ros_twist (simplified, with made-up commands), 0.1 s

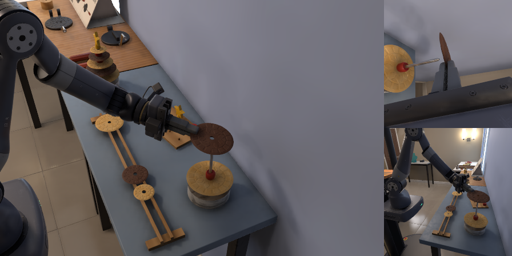R 581 -40 1096, 69 -71 -15, 10 -11 99, 4. Base. Camera 240 -704 1745, 35 68 -65, 90 -43 3

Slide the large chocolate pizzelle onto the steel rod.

twist: {linear: {x: 0.013, y: -0.016, z: -0.045}, angular: {x: 0.00, y: 0.00, z: 0.00}}
gripper: {position: 0.005}
cmd_vel: {linear: {x: 0.000, y: 0.000}, angular: {z: 0.00}}
